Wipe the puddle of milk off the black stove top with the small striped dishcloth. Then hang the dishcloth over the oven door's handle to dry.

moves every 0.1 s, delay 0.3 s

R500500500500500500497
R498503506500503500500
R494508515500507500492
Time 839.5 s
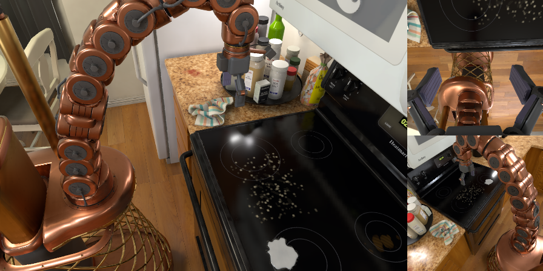C543 R522617417500600500527500404096e465558408

R489513526500512500500
R485518534500516500491
R483520540500519500500
R483522542500519500491
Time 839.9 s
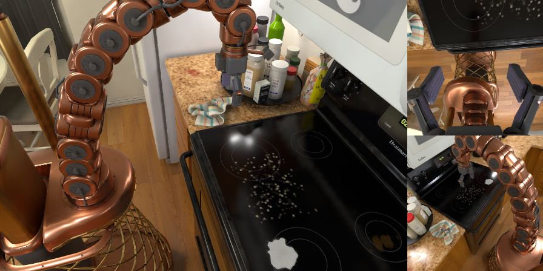C543 R520620421500600500521500402088e464558409

R482521542501519500500
R482522542501520500491
R483521541501520500500
R484520540501520500491
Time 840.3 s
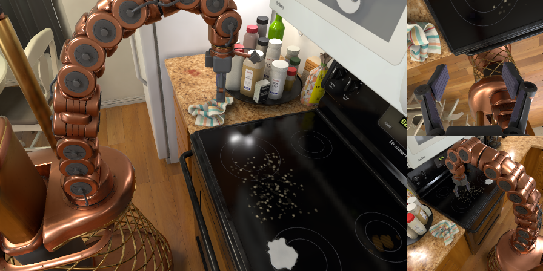C543 R513628437500600499494499400076e458559420

R485520537501520500500
R485519534501520500492
R486519533500518500500
R486521535501517500492
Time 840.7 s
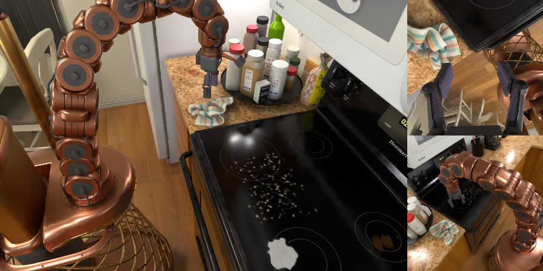C543 R506637454500600500466500406064e453562432

R485525539501515500500
R482528542501512500491
R481531543500510500500
R482531542501510500493
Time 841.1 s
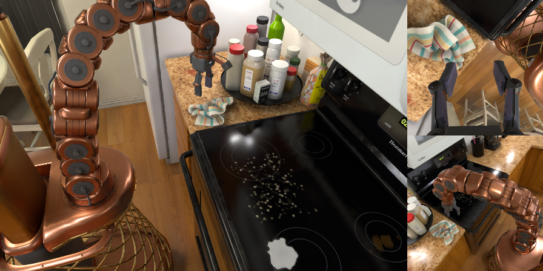C543 R500646469500600500442499418052e450567442

R486527535501509500500
R489521526501507500500
R493513515501505500500
R497505506
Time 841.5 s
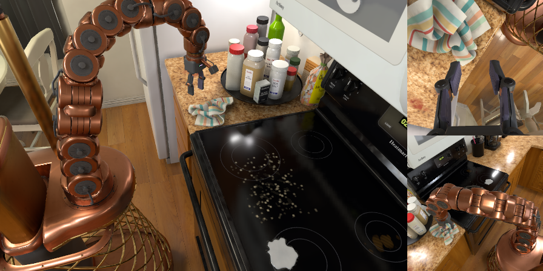C543 R493659486500600499430499428042e446575455

hold
hold
hold
R501509504500501500500
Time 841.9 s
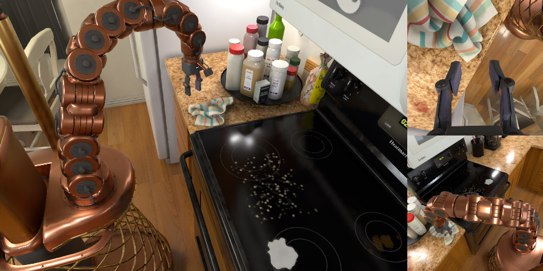C543 R491663492500600500426500432042e445579460

R501520508500503500500
R501532513500506500500
R501537514500507500500
R500540511
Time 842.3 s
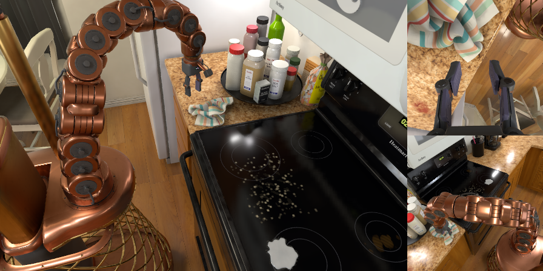C543 R491666493500600500426500433042e446579461

R500539506
R500530502501500499500
R500520501
R500509500
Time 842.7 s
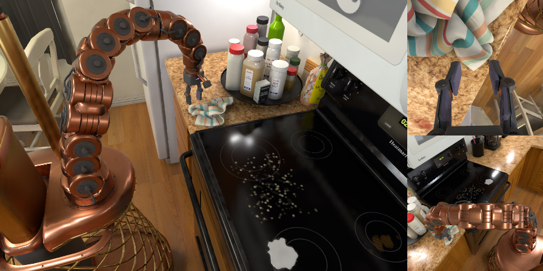C543 R491681498499600499421499439042e449588467

R500504499
hold
R500501500500500500490
R500500500500500500490
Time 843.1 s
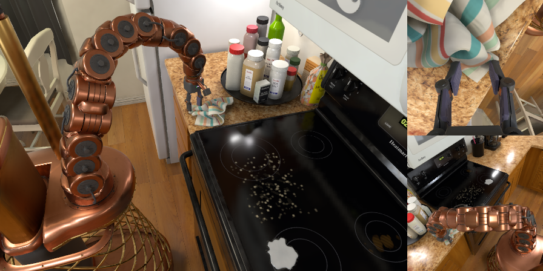C543 R491688498500600500421500439042e450593470

R500500500500500500490
R500500499500500500490
R500500499500500500490
R500500500500500500490
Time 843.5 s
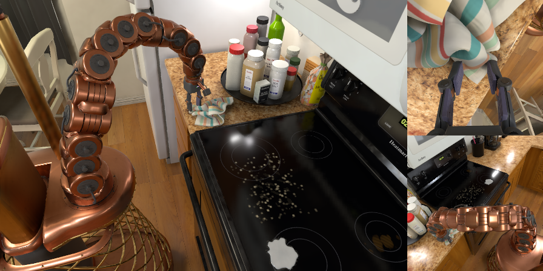C543 R491688498500600500421500439033e450593470

R500500500500500500490
R500501500500500500490
R500501500500500500490
R500500500500500500491
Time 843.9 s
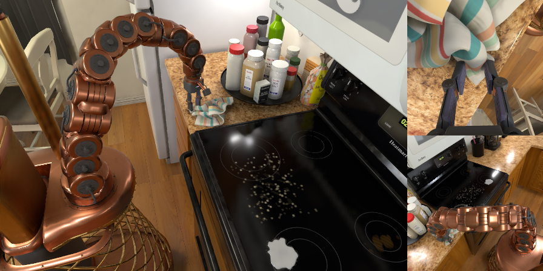C543 R491688498500600500421500439025e450593470

R500500500500500500493
R500500499500500500495
hold
hold
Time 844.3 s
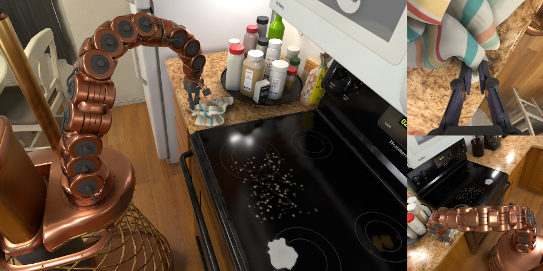C543 R491688498500600500421500439010e450593470

hold
hold
hold
hold
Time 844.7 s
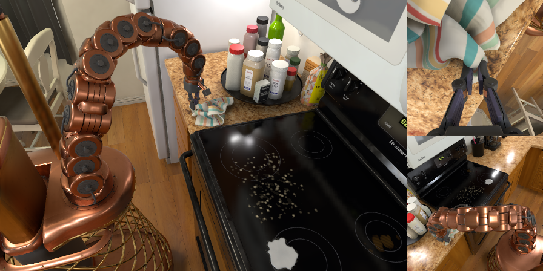C543 R491688498500600500421500439007e450593470

hold
hold
hold
hold
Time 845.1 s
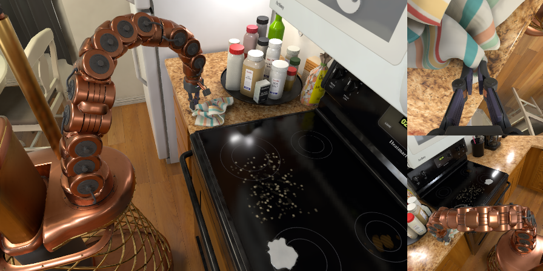C543 R491688498500600500421500439007e450593470

hold
hold
hold
hold
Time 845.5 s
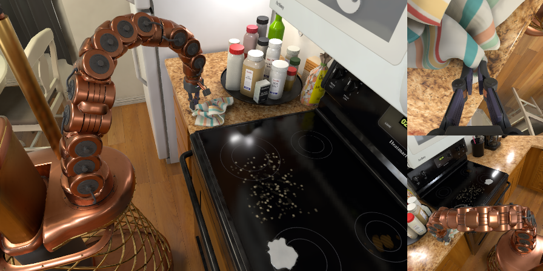C543 R491688498500600500421500439007e450593470

hold
hold
hold
hold
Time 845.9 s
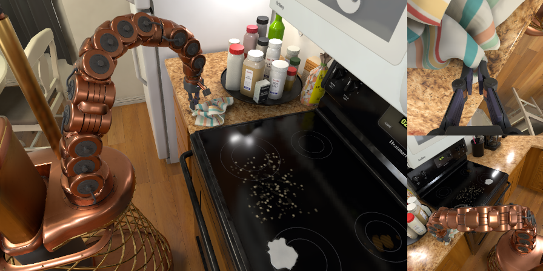C543 R491688498500600500421500439007e450593470

hold
hold
hold
hold
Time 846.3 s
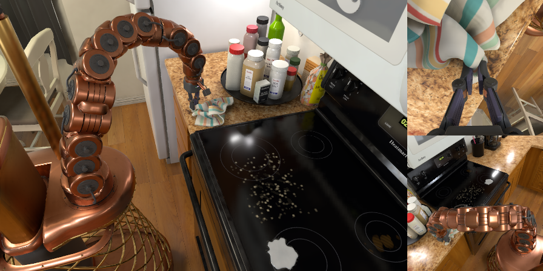C543 R491688498500600500421500439007e450593470

hold
hold
hold
hold
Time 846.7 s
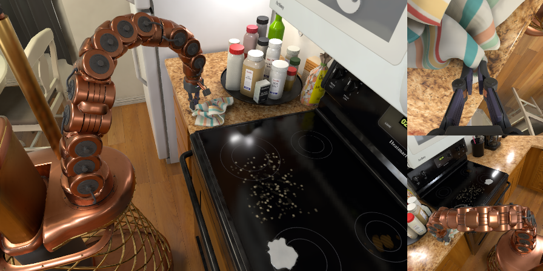C543 R491688498500600500421500439007e450593470

hold
hold
hold
hold
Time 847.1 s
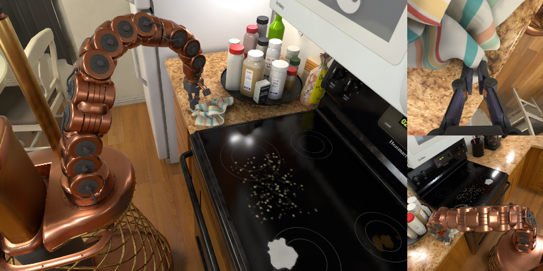C543 R491688498500600500421500439007e450593470

hold
hold
hold
hold
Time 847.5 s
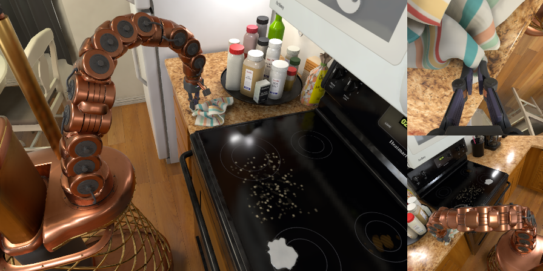C543 R491688498500600500421500439007e450593470

hold
hold
hold
hold
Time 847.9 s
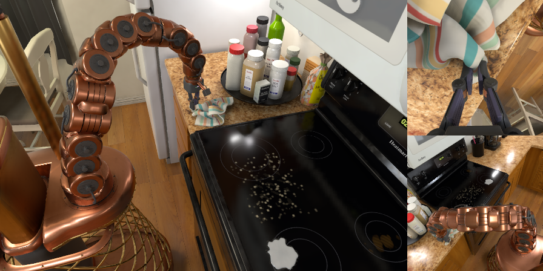C543 R491688498500600500421500439007e450593470

hold
hold
R500488499
R501474498
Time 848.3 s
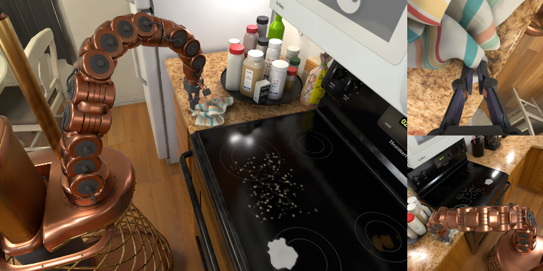C543 R491688498500600500421500439007e450593470

R502459496
R503451494
R502446491
R503445489
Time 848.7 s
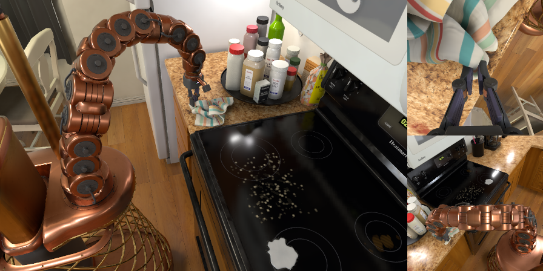C543 R491681497500600500421500439007e449590468

R502446484
R502446480500499500500
R502449475501498498500
R502452471501496498500
